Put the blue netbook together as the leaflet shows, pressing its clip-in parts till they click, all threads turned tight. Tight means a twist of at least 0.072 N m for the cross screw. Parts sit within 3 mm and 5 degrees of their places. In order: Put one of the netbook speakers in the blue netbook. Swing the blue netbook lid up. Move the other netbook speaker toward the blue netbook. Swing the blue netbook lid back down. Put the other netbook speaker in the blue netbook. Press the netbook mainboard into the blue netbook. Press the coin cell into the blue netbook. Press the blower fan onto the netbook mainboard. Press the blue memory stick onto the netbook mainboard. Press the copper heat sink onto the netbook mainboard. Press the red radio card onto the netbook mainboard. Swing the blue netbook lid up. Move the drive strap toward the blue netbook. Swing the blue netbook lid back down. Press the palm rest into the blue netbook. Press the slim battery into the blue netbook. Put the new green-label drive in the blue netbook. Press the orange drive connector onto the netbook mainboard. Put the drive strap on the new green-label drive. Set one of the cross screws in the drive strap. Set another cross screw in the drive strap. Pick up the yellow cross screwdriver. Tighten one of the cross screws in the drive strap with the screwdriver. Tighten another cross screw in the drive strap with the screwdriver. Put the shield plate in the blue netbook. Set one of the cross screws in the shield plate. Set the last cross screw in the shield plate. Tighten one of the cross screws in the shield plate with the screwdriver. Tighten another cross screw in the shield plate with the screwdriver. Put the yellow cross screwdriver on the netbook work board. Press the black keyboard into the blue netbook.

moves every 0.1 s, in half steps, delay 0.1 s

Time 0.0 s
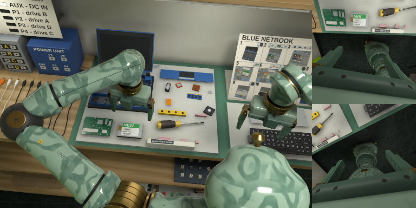C553 R581675357500600499596500473110e642624317 L486684376500600499596499473110e426638337

hold
R500504500 L500504500
R500518500e504522507 L500518500e499528509
R501536502e507542515 L501536502e497554516
R501550504498500501500e510552518 L501550504498500501500e497566516
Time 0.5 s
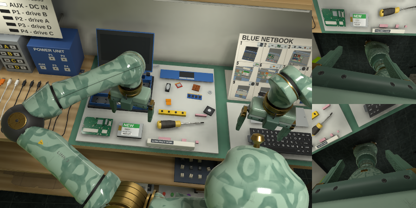C553 R581678356500600499596500473110e642625318 L486687376500600499596500473110e426640338

R501554504e510554518 L501554502e497566516
R501546497e509550516 L501546497e496564514
R499540498e509546514 L499540498e495560512
R499538498e507544515 L499538498e497556511
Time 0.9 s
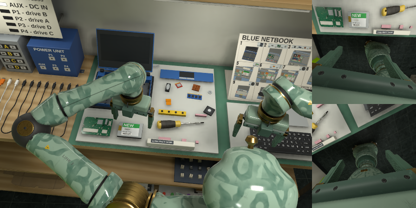C553 R582688357500600499596500473110e644637321 L486697377500600499596500473110e425654341

R499540498e507544515 L500540500e497558511
R499538498e509544514 L499538498e498560513
R499530496e506540513 L501530496e497558511
R498514494502500499500e504528507 L501516496502500499500e499544509
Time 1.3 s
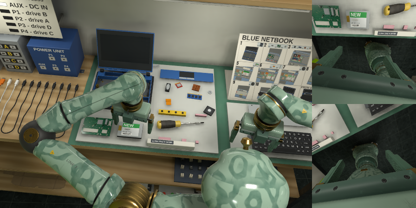C553 R581697357500600499596500473110e646646324 L486706377500600499596500473110e424667344

L499504496e499522504
hold
L499498496
hold
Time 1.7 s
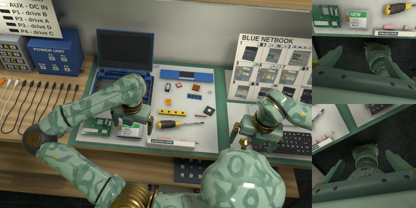C553 R581698356500600500596500473110e646649325 L486707376500600500596500473110e424672345

hold
hold
R496500495499502503500
R492500494497504505500
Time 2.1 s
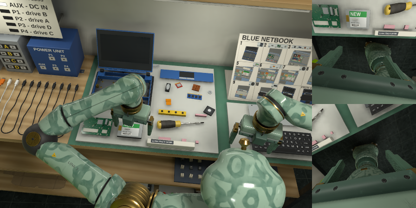C553 R581698356499600499596500473110e646649325 L486707376500600500596500473110e424672345

R487500492497506509500e503500497
R480500489496510514500e506498494
R474498483493514519500e508500493
R467496481490516522500e507502496
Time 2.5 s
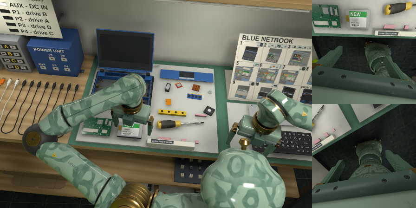C553 R577698354490599496594508466110e647649325 L486707376500600500596500473110e424672345

R462492478487520525500e512502492
R454488474484524530500e510502493
R449480472479530534500e513502490
R443474472474536537500e513502490
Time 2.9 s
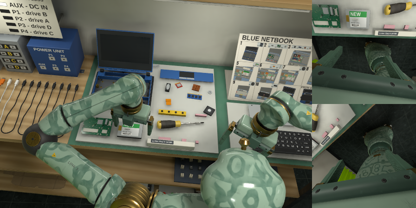C553 R569696350472595490585520451110e649650323 L486707376500600500596500473110e424672345

R439464473469540541500e517504488
R437454473464544545500e517506488
R437442478456550547500e521506485
R437430486448554548500e519506486
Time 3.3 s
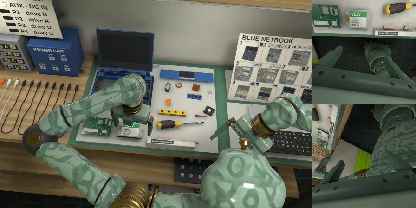C553 R556688344441579482558526423110e652650321 L486707376500600500596500473110e424672345

R442418497440558548500e521508485
R450410509432562550500e522508483
R462404526424564551500e522508483
R476404543417564551500e522508483
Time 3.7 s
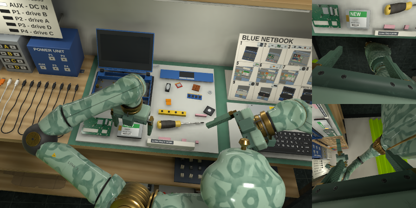C553 R544671345412546486514497401110e655650318 L486707376500600500596500473110e424673345

R491408559412566553500e522510483
R511418574405566552500e522512483
R530434589400566554500e524514482
R547454598396568555500
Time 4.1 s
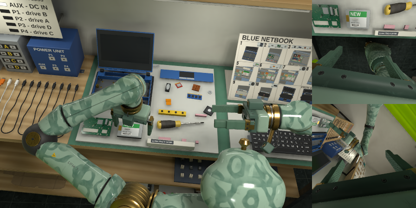C553 R545651361402507519482427434110e660652313 L486707376500600500596500473110e424672345

R565478601394568556500
R578504595394566556500
R590530587396566555500
R598556572397566553500e517512482
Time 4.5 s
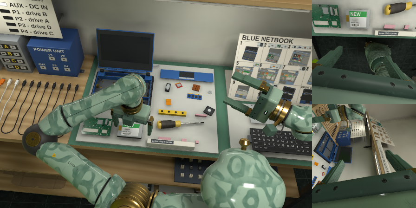C553 R558650379418501557500400502110e663653309 L486707376500600500596500473110e424672345

R601576555401566552500
R600594532404566547500
R599604509407566544500e514506479
R593608484411566538500e513508481
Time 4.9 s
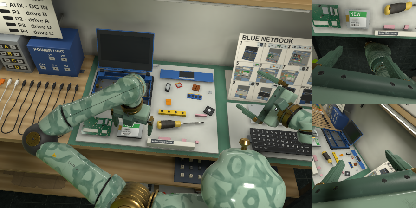C553 R579667389447528580548431555110e667655305 L486707376500600499596500473110e424672345

R587610464416564532500e510508484
R580606448422562524500e510506484
R571598432426560519500e510504484
R562586422431556515500e508502485
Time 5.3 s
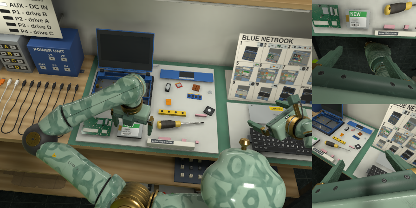C553 R597690381473565571584480550110e671658301 L486707376500600500596500473110e424672345

R554572418438550509500e507502487
R549562416443546505500e507504487
R541550416450540501500e507502487
R536538422456534499500e503502491
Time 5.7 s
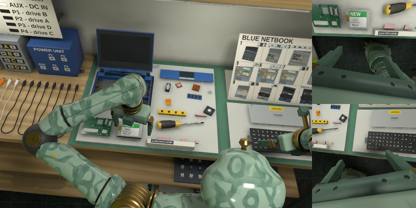C553 R608704364488589545598502521110e673659297 L486707376500600499596500473110e424673345

R532530427460530498500e505502490
R526524435465526496500e505504494
R521516445471520494500e503502497
R517510453477516494500e501502497
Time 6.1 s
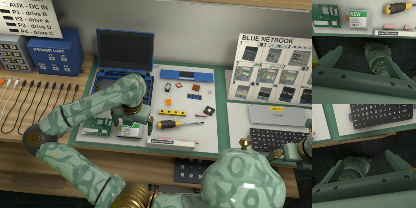C553 R614710348498598519600503497110e674660295 L486707376500600500596500473110e424672345

R513508462482512495500e501498496
R511504474487508498500e501502497
R505502484491506499500
hold
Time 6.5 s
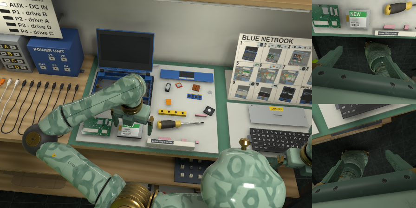C553 R617712342501600509600500490110e675661294 L486707376500600500596500473110e424672345

R501500496
hold
hold
hold
L506500500
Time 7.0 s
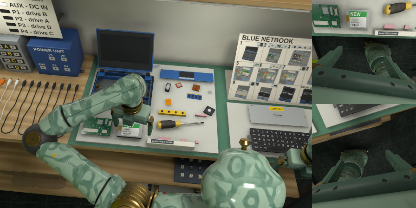C553 R617712342501600509599500490110e675661294 L486707376500600500596500473110e424672345

L529500499503502501500
L563502495506508500500
L597510489510514499500
L616516481511520496500
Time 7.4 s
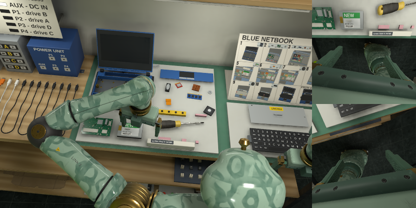C553 R617712342501600509599500490110e675661294 L495708376500600502595501469110e427669349

L611520472509522495500
L585518471506518492500e551474536
L545510482502510493500
hold
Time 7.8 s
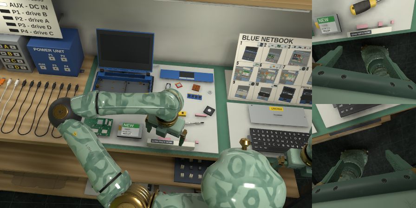C553 R617712342501600509599500490110e675661294 L516712370503600508590501457110e442661360

R498498501
hold
hold
B501502501
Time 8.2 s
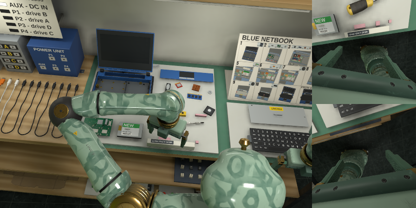C553 R617712342501600509599500490110e675661294 L516712370504600508590500457110e441661360

B503507502
B506514504
B510522507
B513529510
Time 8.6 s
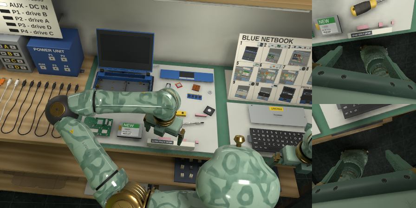C553 R613712345501600509600500491110e672661297 L511712373504600508590500457110e438661362

B516536512
B519542513
L498500501 B521547515
B523551517
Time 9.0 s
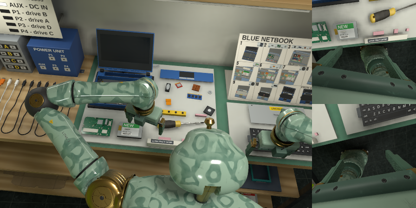C553 R593712361500600509600500495110e653661316 L491712385503600508592500461110e417661371

B524555518
B525557518
B526558519
B526558519
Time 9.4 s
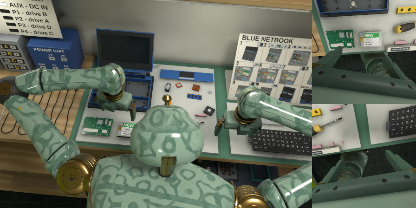C553 R568712381500600509600500500110e630661339 L464712398503600508594500466110e391661380

B525557518
B524555518
B523552517
B521548516
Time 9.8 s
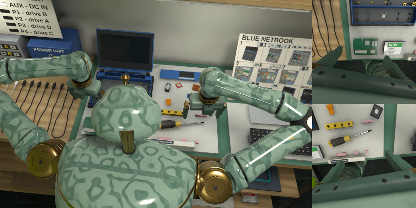C553 R541712398499600509600500506110e606661360 L437712410503600508596500471110e365661388

B519542514
B517537512
B514530509
B510524507
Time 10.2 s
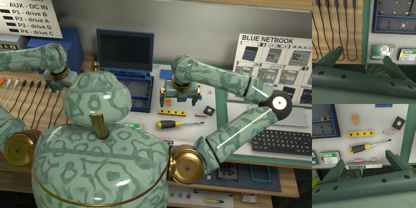C553 R524712408499600509600500509110e592661371 L420712417502600508597500475110e351661392

B507516505
B503508503
hold
hold
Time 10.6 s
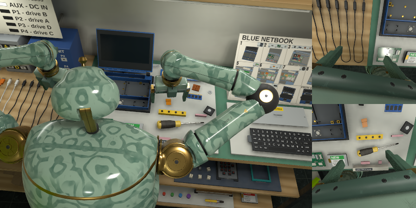C553 R518712412499600509599500510110e584661377 L413712419502600508597500476110e342661394

hold
hold
R501506516500502500460
R503516537498506501460
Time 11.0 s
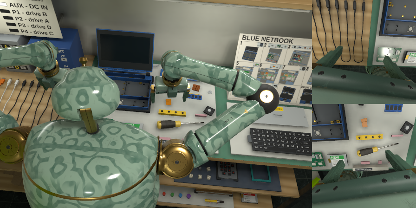C553 R518712412499600509599500510110e584661377 L413712419502600508597500476110e342661394

R504532568496512499460
R505542597496516499460
R507550615496520501500
R508554619496520501500
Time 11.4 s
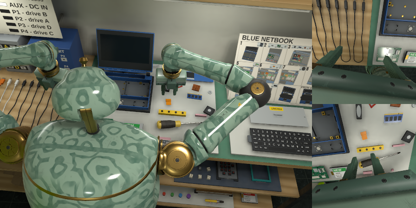C553 R519720432500600505600500499034e579665388 L413712419502600508597500476110e342661394

R508554621496520499500
R507554615496520499500
R505556597498518501500
R506556572500512500500
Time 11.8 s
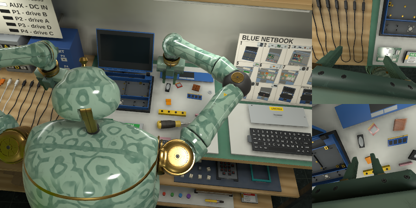C553 R520733455500600500599500485034e568672401 L413712419502600508597500476110e342661394

R504544541502506499500
R501528516
R499512503
hold
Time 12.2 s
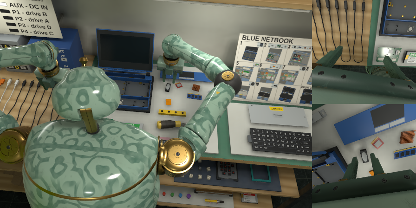C553 R521740461501600500598500482034e566676404 L413712419502600508597500476110e342661394

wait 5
R499498498
hold
hold
hold
R501504496498502501500
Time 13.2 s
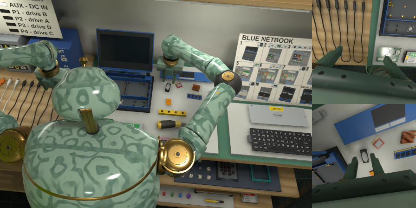C553 R521739461500600501598500482034e566676404 L413712419502600508597500476110e342661394

R500512492
R498522488
R498528488
R499528490
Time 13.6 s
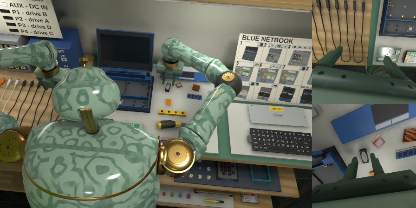C553 R520743459500600500598500481034e566677404 L413712419502600508597500476110e342661394

R498524494
R499514498
R500508500
hold
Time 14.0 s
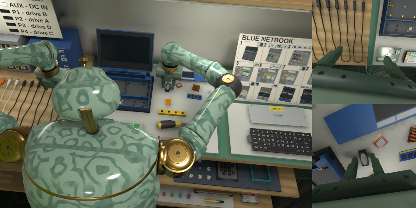C553 R520747458500600500598500481034e567680404 L413712419502600508597500476110e342661394

hold
hold
R499498498500500500466
hold
hold
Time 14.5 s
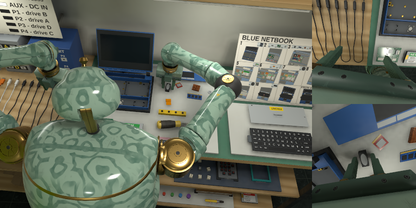C553 R520748458500600500598500481029e567680404 L413712419502600508597500476110e342661394

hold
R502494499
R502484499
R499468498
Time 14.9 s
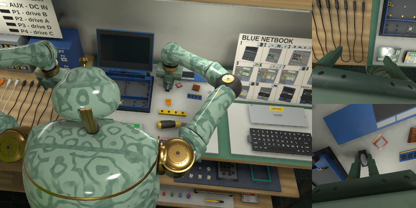C553 R520746458500600500598500481019e567680404 L413712419502600508597500476110e342661394

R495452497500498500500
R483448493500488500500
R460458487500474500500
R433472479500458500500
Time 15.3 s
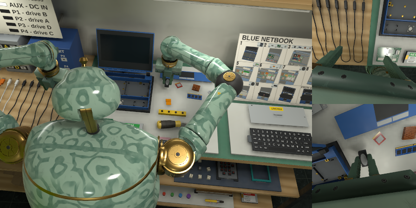C553 R518738457500600500599500487019e566676403 L413712419502600508597500476110e342661394

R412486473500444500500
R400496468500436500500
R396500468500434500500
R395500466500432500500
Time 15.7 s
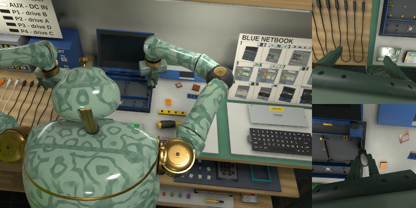C553 R496735451500600500594500534019e556675410 L413712419502600508597500476110e342661394

R396498468501432502500
R396498468501434502500
R396498468501434502500
R398498467500434500500
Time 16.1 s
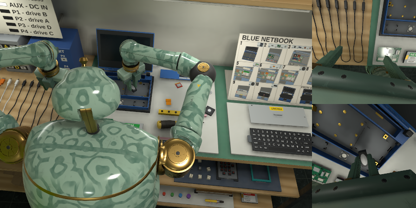C553 R477735445500600500571500571019e545676415 L413712419502600508597500476110e342661394

R398498467500434500500
R398500469501434502500
R403504470501438502500
R421516474503450501500
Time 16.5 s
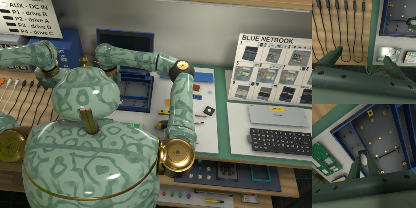C553 R455735438500600499529501596019e528679419 L413712419502600508597500476110e342661394

R446530481503466501500
R474536491501482502500
R491532499
R499520498
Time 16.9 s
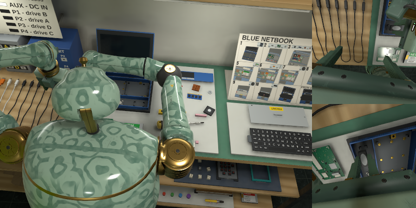C553 R445741435499600500507500600019e517685420 L413712419502600508597500476110e342661394

R501508497
hold
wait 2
R501500502500498500500
R500502506
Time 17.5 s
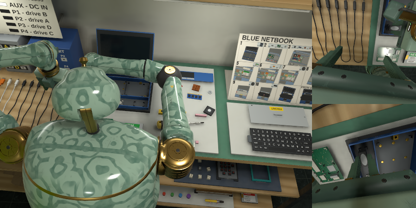C553 R445743435499600500508500600019e517687420 L413712419502600508597500476110e342661394

R499506504
R500510500
R501510497
R501510497
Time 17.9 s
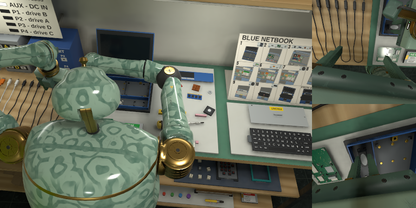C553 R445745436499600500507500600019e516689420 L413712419502600508597500476110e342661394

R500512500
R500512500
R500498500
hold
